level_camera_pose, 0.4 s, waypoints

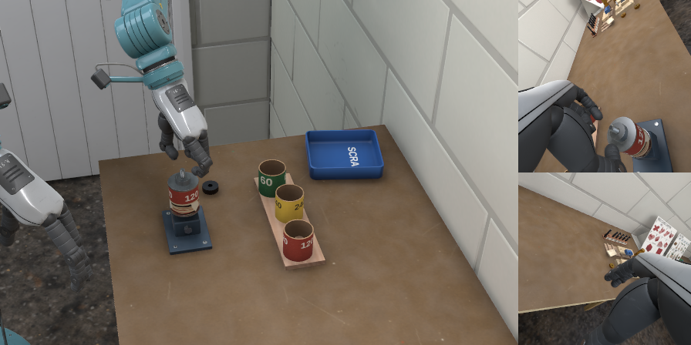R -245 655 694, 0 100 0, 85 0 -53, 96, tips 15 -12 123, 21 106 124, 4 106 125. L -114 790 1037, 0 100 0, -67 0 74, 25, tips 16 -19 107, 16 -75 108, 6 -44 74. Base. Camera 916, 0 61 79, 100 0 0
R439664423500600500585500447096t500500500i500500500m500500500 L472697509500600500433500574025t500500500i500500500m500500500 B500500500

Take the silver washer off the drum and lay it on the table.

L471700508500600500431500572026t500501500i500499500
